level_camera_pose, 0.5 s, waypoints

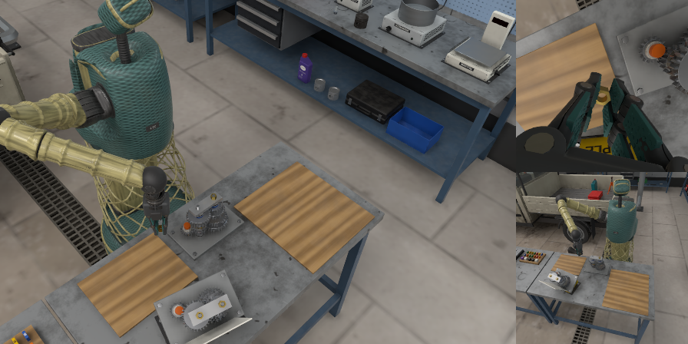R -271 1291 967, 0 100 0, 99 0 11, 15. Base. Camera 1455, 3 72 69, 100 -5 0
R432823492500600500599500511015 B500500500

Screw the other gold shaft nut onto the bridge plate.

R453811509501600501569499573000
